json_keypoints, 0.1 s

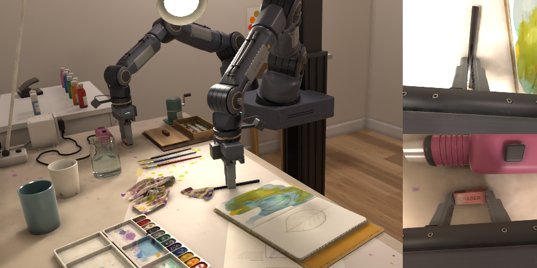R 614 33 18, 0 0 -100, 8 -100 0, 48. L 465 527 12, 0 0 -100, 20 98 0, 7. Base. Camera 888 1384 482, -36 -87 -33, -91 41 -8
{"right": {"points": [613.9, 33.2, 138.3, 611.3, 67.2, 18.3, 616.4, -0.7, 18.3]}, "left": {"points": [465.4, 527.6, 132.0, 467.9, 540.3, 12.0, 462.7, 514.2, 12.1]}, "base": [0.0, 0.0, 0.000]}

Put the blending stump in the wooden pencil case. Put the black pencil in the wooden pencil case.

{"right": {"points": [613.9, 32.9, 142.4, 611.5, 64.9, 22.5, 616.3, 1.3, 22.3]}, "left": {"points": [468.6, 526.9, 133.7, 467.6, 536.8, 13.7, 463.7, 517.2, 13.8]}, "base": [-0.1, -0.1, 0.000]}
